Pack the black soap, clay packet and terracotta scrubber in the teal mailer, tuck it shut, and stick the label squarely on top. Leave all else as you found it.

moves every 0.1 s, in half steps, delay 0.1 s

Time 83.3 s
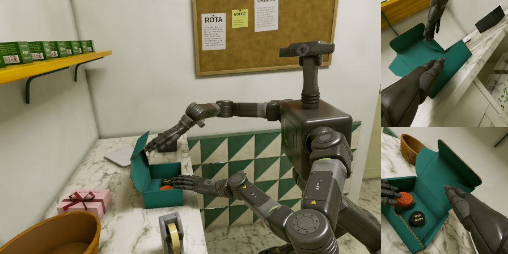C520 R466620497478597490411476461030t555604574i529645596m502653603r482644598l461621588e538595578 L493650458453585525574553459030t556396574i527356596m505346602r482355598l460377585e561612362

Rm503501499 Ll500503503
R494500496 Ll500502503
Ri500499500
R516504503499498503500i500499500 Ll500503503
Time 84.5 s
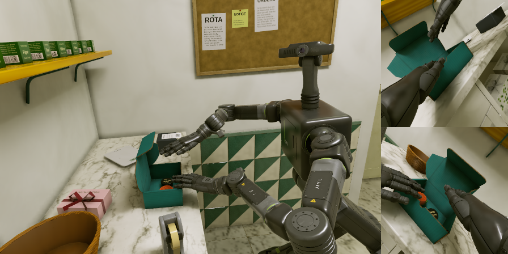C520 R484628494463592483417460462029t555604574i526640601m506654601r482644598l461621588e545604587 L492646457456586525576550458026t556396574i528365605m505347602r482355598l460380588e560609362

R551586488492502515500 L499436414487498481500i499495496
R534574493495502510500 L500438397486498477500i499488489l500498497
R516562497e516542499 L500438392488498477500i499487488l500498497
R504550501 L489442396489500478500l500498497
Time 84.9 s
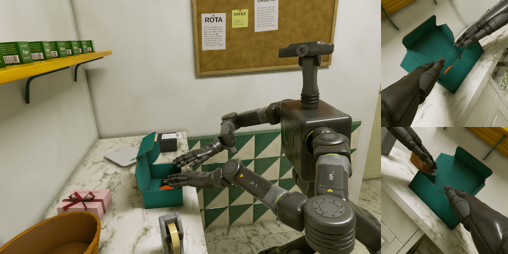C520 R493643491455587479421450464029t555604574i526641601m505654602r482644598l461621588e551619588 L491635442467593517581538456026t556396574i527365605m505347602r482355598l460379588e568597355

R501540502i500499500 L470446402489502480500
R503534501i501501498 L441454416493508485500i500499499
Ri501500499l500500499 L417464433497514491500
Ri501496503 L396474448499518498500e451490523
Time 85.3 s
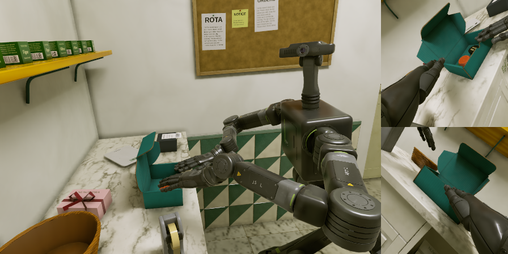C520 R494649491452585479422448465031t555604574i526644596m505654602r482644598l460624584e553623588 L487625423479597512585524453030t556396574i527357597m505347602r482355598l460379588e574591352

Ri501496504l500496504 L389480457501518502500
Rl500496504 L396484465499516503500
Ri502496504l500498501 L413488472499514503500
Ri502495504l500496504 L444490483
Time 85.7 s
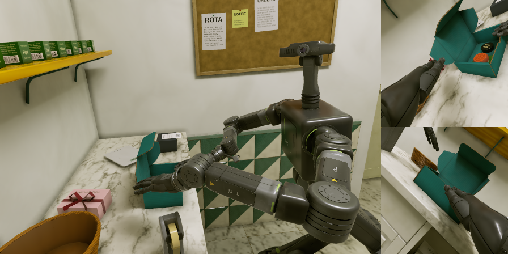C520 R493650491451585479423447465031t555604574i526645595m505654602r482644598l460624584e553624588 L467621414481597514579524444030t556396574i527356597m505347602r482355598l460379588e563590358

Ri502497501l500498501 L472494492501504502500
Ri502495503l500495503
Ri502497501l500497502
Ri502498500m499499501l500499500
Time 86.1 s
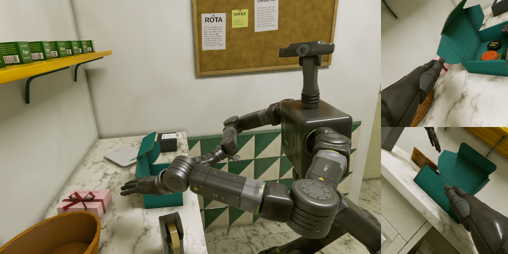C520 R493650491451585479423447465032t555604574i526646593m505655601r482645597l460625582e553624588 L460620411481597515577524440030t556396574i527356597m505347602r482355598l460379588e558590361

Ri502497502m499498502r501499502l500498501
hold
Ri502496505m499497503l500497504
Ri502496506m499497503l500497504
Ri502496507m499497503r500496504l500496505
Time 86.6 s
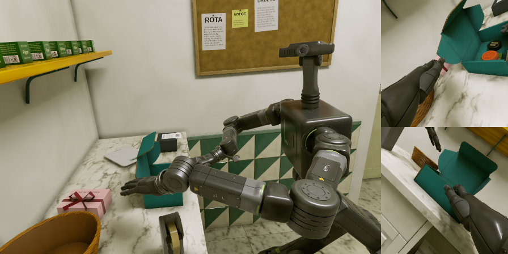C520 R493651491452585479422448465032t555604574i527646591m505654600r482647595l460625580e553624588 L460620411481597515577524440030t556396574i527356597m505347602r482355598l460379588e558590361

Ri502495507m499497504r500496505l500496505
Rl500496505
R503514503i502495507m500497504r500497504l500496506
Ri502495507m500498503r500497503 L496498508
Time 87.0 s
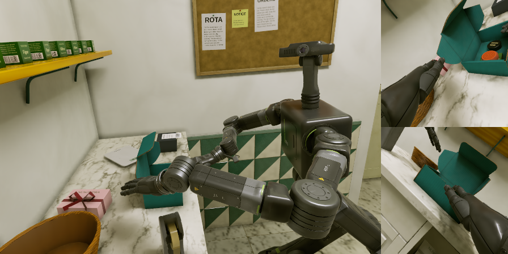C520 R493650491452585479423448465031t555604574i527646593m504653602r482646596l460624582e553624588 L460620412481597515577524440030t556396574i527356597m505347602r482355598l460379588e558590361

Rl500496506 L481498525500498500500
Ri502494507r501497503 L472498543
Ri502493508 L493498549
Ri502492509l501494507 L528500541498498501500
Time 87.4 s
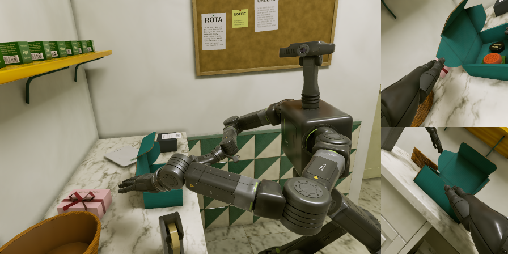C520 R493650491452585479423447465031t555604574i527646594m504654602r482644598l459625583e553624588 L457620416481597515577524441030t556396574i527356597m505347602r482355598l460379588e554590363

Rm499497502 L557500532
Ri501491510l501494507 L566500533500498500500i502499499e537492473
Rm499499501l501494507 L564500540500498500500i504499499e531488479
Rr500499501 L559500550499496498500i504499498
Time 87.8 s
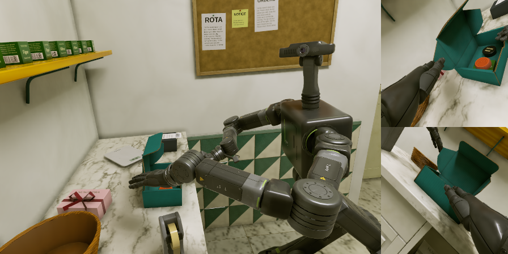C520 R493650491451585479423447465030t555604574i527645595m504651604r483644599l460624584e553624588 L466620422480597515578525443030t556396574i523356596m505347602r482355598l460379588e558589361

Ri501491510m500501499r500500501 L549496560497492499500i505500499
Ri501491510l500494507 L536494566497486499500i505499498
Rm501501499r499500500 L523490570498482501500i505500500
Ri501491509l500493507 L514490575500482500500i505500500
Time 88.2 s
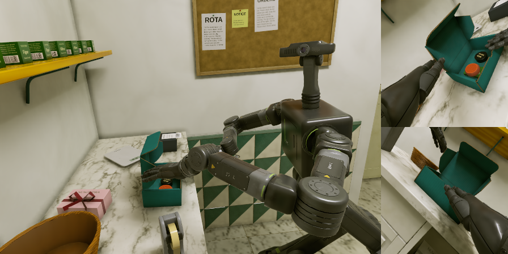C520 R493650491451585479423447465030t555604574i527645596m504652603r483645597l460624585e553624588 L474620432480597513583524449030t556396574i525357597m505347602r482355598l460379588e561588359

Ri502492508l501491509 L504492577500484500500
Rl500494505 L496494577500484500500i504499498
Ri501492508 L485496575498482501500
Rr500500499 L474498569498478501500e440488555
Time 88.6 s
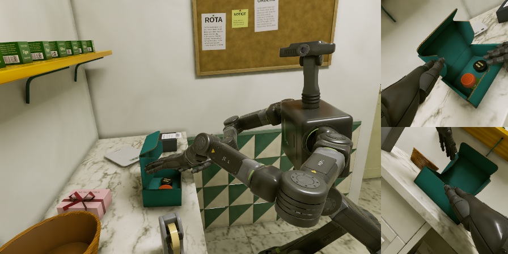C520 R493649491450584479423446465030t555604574i527643597m505653602r482644599l460621587e553624588 L475619445478597511588524460029t556396574i528358597m504347602r482355598l460379587e553586365

Rr500500499l500496504 L468500563498478501500i501500500e442488559
Rr500500499l500497503 L473502547500484500500i498500500l500498497e457490548
Rr500500499 L491502503500500500500i497500501m503499499
Rr500500498 L511500450500516500500
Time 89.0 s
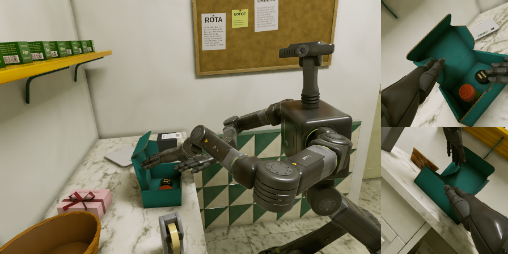C520 R493649491451584479423446465030t555604574i527643597m505653602r482645598l460621586e553624588 L470619455477597508593524471029t556396574i529357596m503347603r482355598l460379587e543584375

Rr500500498l500497503 L526502413500528500500
Rr499499499 L526502399500534500500i499500500m500499499l499498498
Rr499501497l500497503 L511506391500536500500
Rr499502496 L484508394500536500500m499500500l499498497
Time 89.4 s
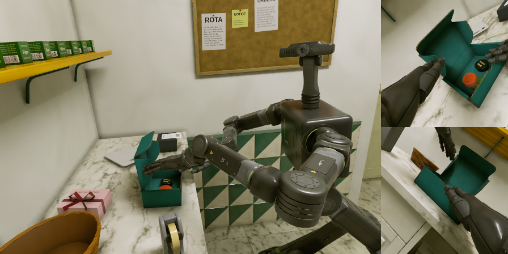C520 R493649491451585479423447465030t555604574i527644597m505653602r482645598l460622586e553624588 L474620440478597511586524455030t556396574i527357597m506346601r482355598l460378587e553586365

Rr499502496 L443510422500536500500l500498497
Rr499503494l500497503 L413510461501536502500l500499499e461510528
Rr500503494 L406510497501530502500l500501500
Ri501491509r500504493l501497504 L422506511501522502500l500501501
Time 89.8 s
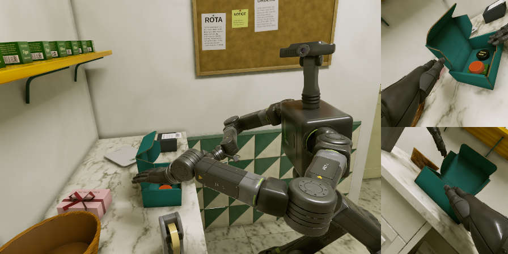C520 R493650491451585479423447465030t555604574i527644596m505653602r482647595l460622585e553624588 L463622427481597517573525437030t556396574i527356597m505346602r482355598l460376584e556589362

Rr500503493l501497504 L456502512
Ri501490510r499504492l501496505 L483498506
Ri500489511r500501498 L501498502
Rr500498504l500495506
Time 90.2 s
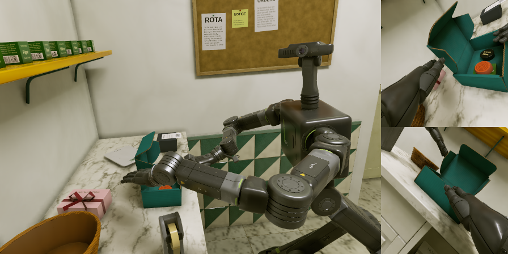C520 R493650491451585479423447465031t555604574i527645595m505653602r482650589l461624584e553624588 L455623428482597518568526432030t556396574i527356597m505346602r482355598l460377585e548591369

Ri500489511
Rr501495507
Ri501488511r500496505 L491500511500504500500
Ri501488512l500495506 L475500525500510500500
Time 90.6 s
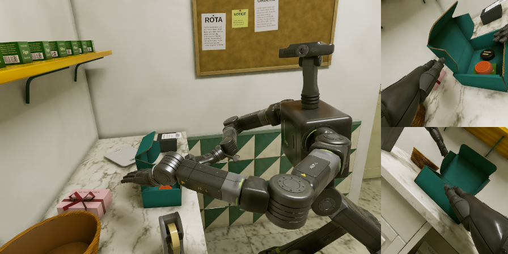C520 R493650491451585479423447465030t555604574i527644595m505653602r482647595l460624584e553624588 L455623428482597518568526432030t556396574i527356597m505346602r482355598l460377585e548591369

L474500536500514500500
Ri500488512l500494506 L487498536498514501500
Rl500492508 L517500526500512500500t499499500
L543504515501508502500
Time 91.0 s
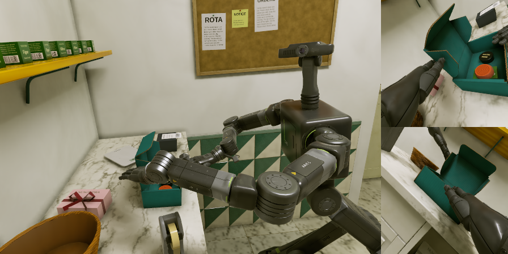C520 R493650491451585479423447465030t555604574i527644596m505653602r482645597l460623585e553624588 L452623433484597520563526426030t556396574i525357597m505346602r482355598l460377585e543592374

Ri501488512l500496504 L558514510500506500500
L562524509498508501500i504500501
L552532504497516499500t501500500e524510477
L540536500497528499500e513514489
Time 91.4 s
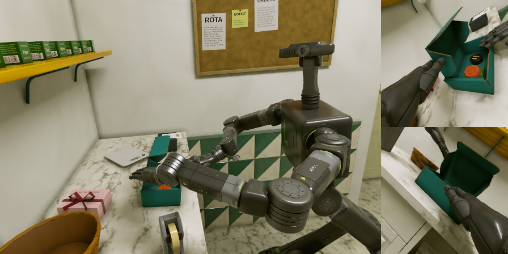C520 R493650491451585479423447465030t555604574i526644596m505653602r482645597l460623585e553624588 L461625434483596522560527425031t555396574i522354594m505346602r482355598l460377585e548593369

L528528497496532493500i506502502
Ri502487513 L522514495492530484500i506502502
L520494498489522472500i507502502
L519482500486514465500i506504504
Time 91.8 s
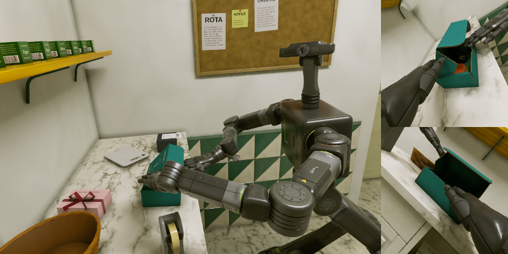C520 R493650491451585479423447465030t555604574i527644596m505653602r482645597l460623585e553624588 L466629433493597523547524415031t556396574i525354594m505346602r482355598l460377585e549595368

L522476503485510461500
Ri501487512 L522474503484508459500i505504504
L520476504486508463500i504503503
Ri500487512l500497503 L516482503488506470500i504503503
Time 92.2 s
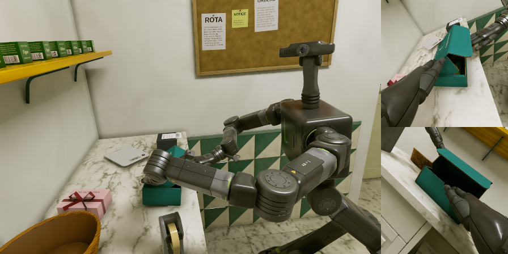C520 R494650491451584478423446465030t555604574i528643597m505653602r482645597l460622586e553624588 L470624432517597515546506412030t556396574i527357597m505346602r482355598l460377585e542591375

L511488503491506480500
L508494504494504489500i503503503
hold
Ri499489511
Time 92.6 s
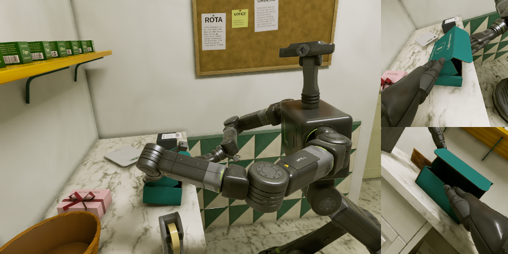C520 R494650491451584478423446465030t555604574i528643598m505653602r482645597l461621587e553624588 L472622432529595512545497411029t556396574i528358598m505346602r482355598l460377585e538588380

hold
R499516503i499489510l499498501 L501504502
R497500505504502488500l499499501 L494508502
R497486505 L487514504i502502502
R499476504504502488500l499500500 L483518506497504499500
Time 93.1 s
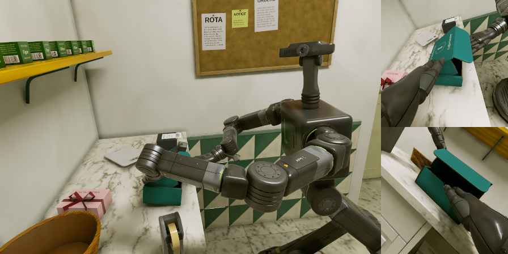C520 R494649491452585479422447465029t555604574i527641599m505653602r482645597l460621587e553624588 L471623432529595512545497411029t556396574i528358598m505346602r482355598l460377585e538588380

R506474504505502490500i499490509l500502499 L483516506i501501502
R514476504505502490500i499493506l500502498
R518480504505500490500i499495505 L499504503i499500501
R523482505505494490500i499498502 Li498499500
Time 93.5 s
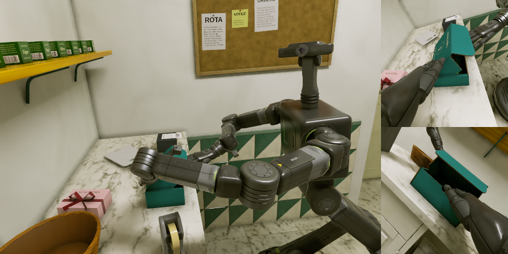C520 R495645492457588482419453465025t555604574i526634606m505653602r482645597l460622586e551620588 L468625433529595511544497410029t556396574i530358598m505346602r482355598l460377585e536589384

R528482510507488489500i500501500l501499501e498460520
R539478517511480484500i500503498l500502497e503446528 Li497500500
R547474520514472479500i501505495e507436534 Li497500500
R552468523515468476500i501508492e511432534 Li496501501
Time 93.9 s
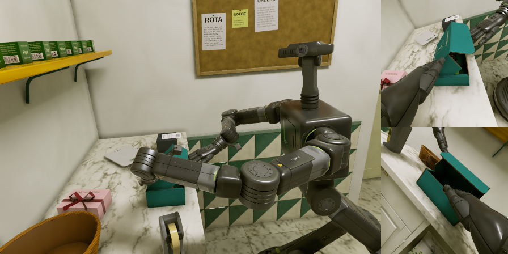C520 R501642494466593483419462455026t555604574i526635606m505653602r482645597l461619590e550613591 L468625433529595511543497410030t556396574i529356597m505346602r482355598l460377585e535589384

R553470520515468476500i501507492 Li497500500
R552470519515470476500 Li497501501
R549464509515474476500 Li497500499
R539444483515492476500i500501499 Li497501500
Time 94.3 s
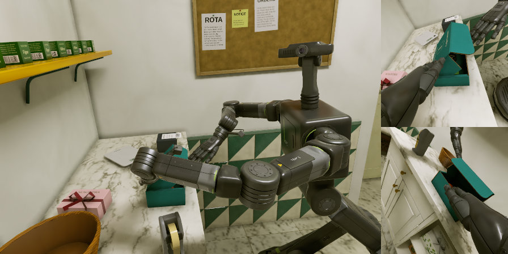C520 R511637498484598488425480437030t555604574i527643598m505653602r482645597l461620589e552601596 L468625433529595511543497410030t556396574i527357598m505346602r482355598l460377585e535589384

R527424455515512476500 Li497500498
R517410431515526476500e423412395
R514408426516530478500 Li498499498
R510418434513526483500 Li498499497
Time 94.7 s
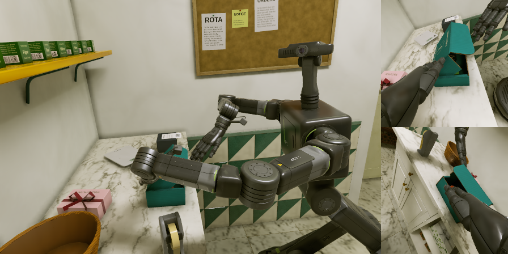C520 R516623490499600498419498441030t555604574i527643597m505653602r482645597l461620588e544589586 L468625433529595511543497410029t556396574i526357598m505346602r482355598l460377585e535589384

R509438451511520488500 Li499499496
R506466475504512494500 Li499498496
R504486492 Li500498495
Li500502500
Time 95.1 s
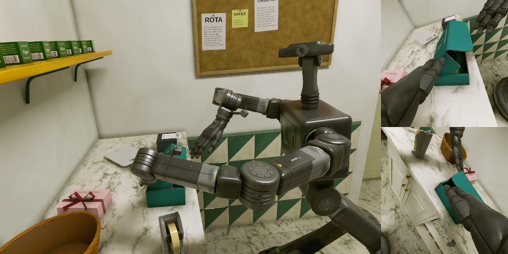C520 R518613481506600504413507451030t555604574i527643597m505653602r482645597l461620588e536576570 L468626433529595511543497410031t556396574i525354592m505346602r482355598l460377585e535589384

Li500502501
Li501503503
Li501502503
Li501503504
R503500503 Li501503505
hold
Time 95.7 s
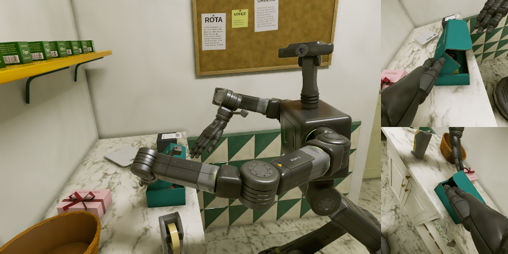C520 R518613481506600503413507451030t555604574i527643597m505653602r482645597l461621588e536576570 L468625433529595510544496410031t556396574i526354592m505346602r482355598l460377585e535589384

Li501503505
Li501504505
Li501504506
hold
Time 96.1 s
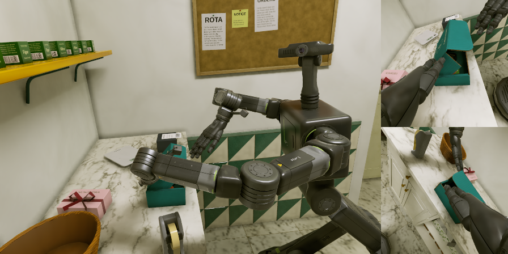C520 R518613481506600503413507451030t555604574i527643597m505653602r482645597l460621588e536576571 L468625433529595511544497410031t556396574i527355594m505346602r482355598l460377585e536589384

Li501504505
Li501504505
R499496498502502499500
R494490483501512497500 Li500504505
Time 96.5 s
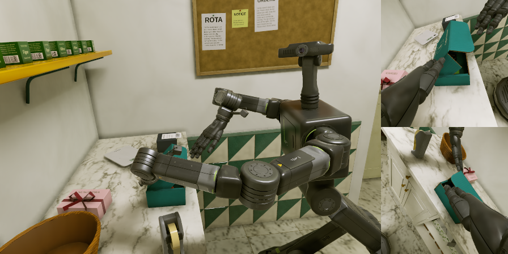C520 R518613481506600503413507451030t555604574i527643597m505653602r482645597l460621588e536576571 L468625433529595511544497410030t556396574i527356596m505346602r482355598l460377585e536589384

R488482464502522493500l500499501
R483476449503530491500l500502497
R482480447503532491500
R489500461503524495500 L506500506496500499500
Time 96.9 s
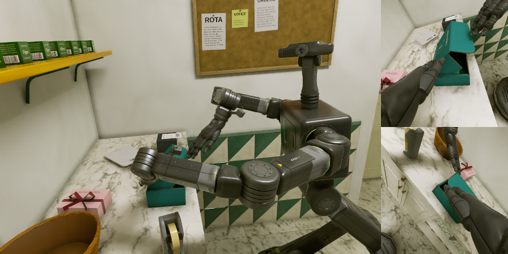C520 R515610474511599504407512465030t555604574i527643597m505653602r482645597l461620589e534573562 L468625433529595511544497410030t556396574i528356597m505346602r482355598l460377585e536589384

R498524480501514497500 L508502512493500498500
R503544497 L510502518491502497500i499503503
R501550502 L508502523490502495500i499503503e489488518
R492546503 L504502526490504495500e487486523
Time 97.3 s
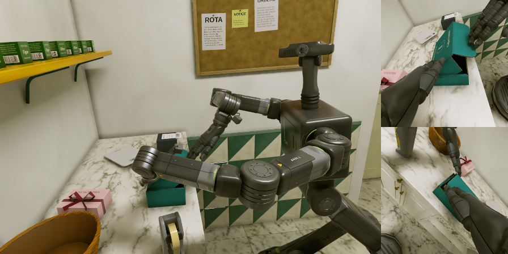C520 R514615470514599504405514473030t555604574i527643597m505653602r482645597l461621588e532573554 L469626434530595508543494410029t556396574i527358598m505346602r482355598l460377585e535589384

R480538502 L502502525490502495500i499502502
R469528502e497512499 L502502518
R463520502m499501499 L503498509i500501501
R462512500 L506496504497502499500i501501501
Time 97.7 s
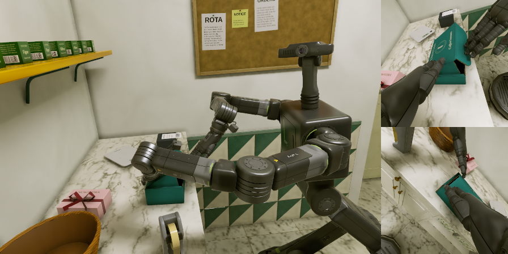C520 R510622470514599504405514473029t555604574i527643597m505652604r482645597l461621588e531578555 L469626437533594504543489410029t556396574i525358598m504346602r482355598l460377585e534587388

R464508499m499502497
Li502500500
R491500503m500503496
Rr500501499 Li503500500
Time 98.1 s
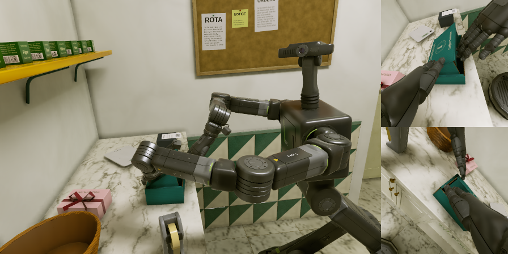C520 R504624470513599504405514473029t555604574i527643597m504651604r482644598l461621588e531579554 L470626437533594503542488410029t556396574i525358598m504346601r482355598l460377585e533587388

Rm500504496 Lm500501501
R501498502 Li504500501
R502504499500502500500r500501499 L503504503499504504500
R504514494500506500500m500504495l500499501 L501510504499508511500i505501501
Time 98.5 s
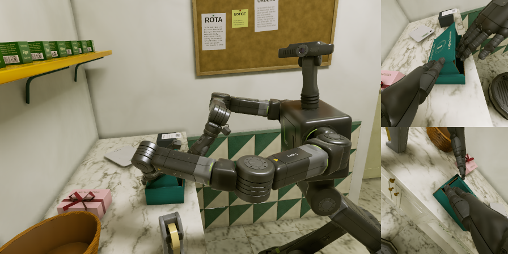C520 R504624470513599504405514473029t555604574i527643597m504652603r482645598l461621588e531579554 L470626437533594503543488410030t556396574i525356597m504346601r482355598l460377585e533586388

R511522494l499502497 L503518503499508517500i504501501
R515524495500504500500 L506524504499506521500i504500499m501502502
R519522500 L509526503498504520500
R519518500 L509524503497504518500
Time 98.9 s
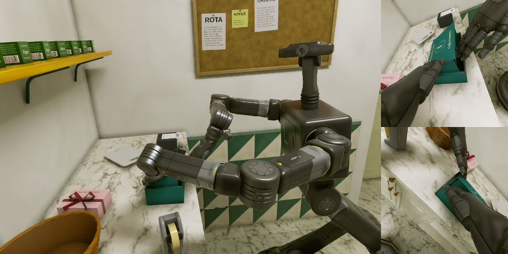C520 R506628469513599504404514476030t555604574i527643597m504653602r482645597l461620588e531581553 L469629437522597503541494409030t556396574i527356596m505346601r482355598l460377585e536588384

R513508502m501504495 L508518504496504512500i502501501
R507502502 Li502502502
L506508504m500503504
Li502502503
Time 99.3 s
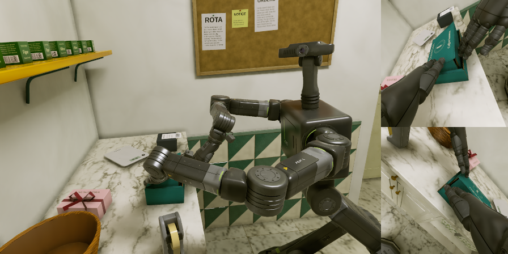C520 R508630469513599504404514476030t555604574i527643597m504653602r482645597l460621588e530582553 L469631437514599503541497409030t556396574i527356595m505345600r482355598l460377585e539590379

R501496502500500500500 Li502502503
Lm500504504
Lm500504504
R506490506 Lm500504505
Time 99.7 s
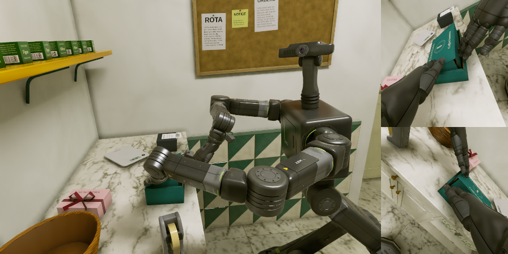C520 R508630469514599504404514476030t555604574i527643597m505653602r482645597l460621588e530582553 L470631437514599504541497409030t556396574i527356596m505346601r482355598l460377585e539590379

R520472515498502501500 Li502502502
R525450525499506503500 L504508505496502499500
R512434536501508502500m499503496 Lm500504504
R490438541500508500500m499499502 Li501502501
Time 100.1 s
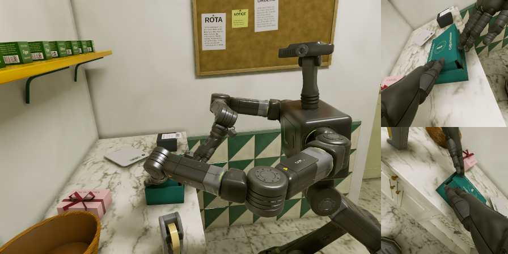C520 R511624471513599503403514478031t555604574i527643597m505656598r482645597l460621588e531580555 L469632437514599503541497409029t556396574i528357598m505346602r482355598l460377585e539590379

R467468540499506498500m500497504 Li500501501
R457504535500506500500m500497504e506502523
R455530530l500499501 L503502501
R465540522l500502497 L501494497
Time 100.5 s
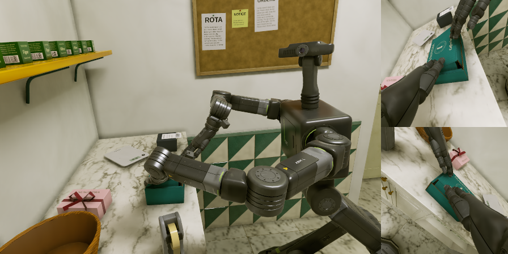C520 R505620478514599502403514482030t555604574i527643597m504654602r482645597l460621588e533577560 L470632437514599503541497409029t556396574i528358598m504347602r482355598l460377585e539590379

R484544514 L498478488i499500500
R500542506500500500500 L500464475499498503500m500503504
R509536501 L513458458506494513500i499499499m500501501
R507530502 L527460443513490521500m500498498
